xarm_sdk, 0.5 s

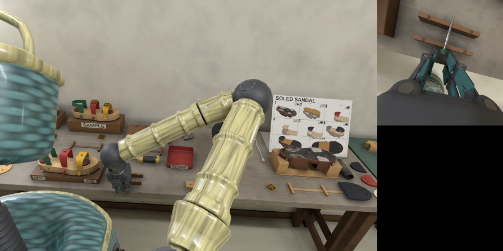R 568 -45 27, 31 -2 -95, -8 -100 0, 26. Base. Camera -153 -215 787, 84 -9 -53, -6 -100 7
arm.set_servo_cartesian([567.6, -44.8, 27.0, -179.9, -18.2, -4.5])
arm.set_gripper_position(195)
base.move(0.0, 0.0, 0.0)

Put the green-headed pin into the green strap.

arm.set_servo_cartesian([567.7, -44.3, 27.0, -179.9, -18.3, -4.4])
arm.set_gripper_position(0)
base.move(-0.1, 0.0, 0.0)
